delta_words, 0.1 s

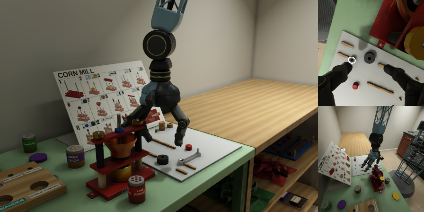R 3 337 820, 0 100 -1, -93 1 37, 73, tips 0 -56 176, 30 125 157, 0 40 178, -30 124 157. Camera 431, 0 28 96, 100 1 0

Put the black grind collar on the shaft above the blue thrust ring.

R down 24 near 1 tipaway 0 close 12t500509500i500501500m500496500
